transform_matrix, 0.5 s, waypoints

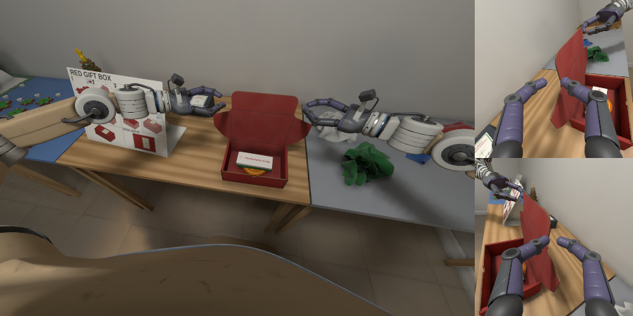R 518 -131 1069, 51 84 -18, 86 -49 15, 10, tips 0 -15 144, 0 12 144. L 512 144 1065, 52 -82 -22, -85 -48 -22, 22, tips 0 19 146, 0 -19 147. Base. Head 10 55. Camera 93 13 1371, 56 10 -82, 17 -99 0
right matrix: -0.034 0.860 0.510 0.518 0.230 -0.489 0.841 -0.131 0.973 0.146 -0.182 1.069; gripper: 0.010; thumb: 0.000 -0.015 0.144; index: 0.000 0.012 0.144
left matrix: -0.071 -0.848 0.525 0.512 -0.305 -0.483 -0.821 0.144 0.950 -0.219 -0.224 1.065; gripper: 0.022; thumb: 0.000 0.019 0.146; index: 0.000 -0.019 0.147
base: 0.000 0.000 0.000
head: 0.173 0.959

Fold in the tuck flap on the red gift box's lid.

right matrix: -0.034 0.856 0.516 0.523 0.228 -0.496 0.838 -0.128 0.973 0.146 -0.178 1.071; gripper: 0.022; thumb: 0.000 -0.019 0.146; index: 0.000 0.019 0.146
left matrix: -0.030 -0.848 0.529 0.522 -0.227 -0.509 -0.830 0.137 0.974 -0.145 -0.177 1.071; thumb: 0.000 0.020 0.147
